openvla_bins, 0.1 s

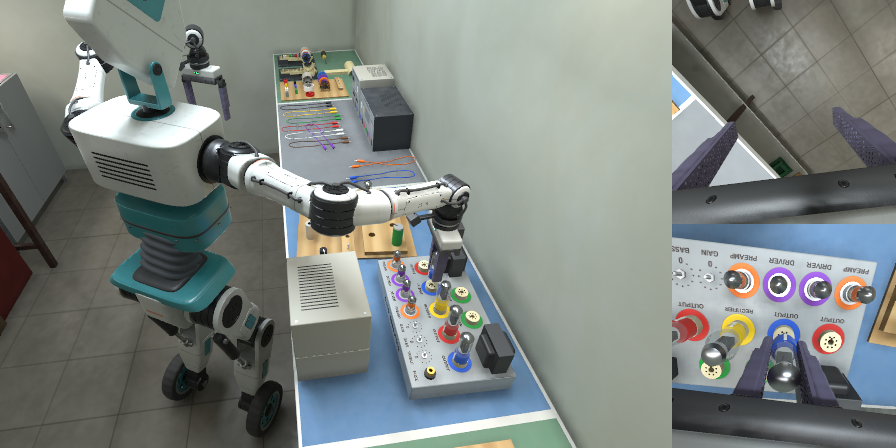R 260 124 1077, 1 76 64, -7 -64 76, 31. L -448 -396 1466, 1 77 64, -93 -23 29, 128. Base. Camera 916, -1 -77 -64

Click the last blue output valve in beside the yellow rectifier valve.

128 129 129 128 128 128 43 128 128 128 128 128 128 255 128 128 128
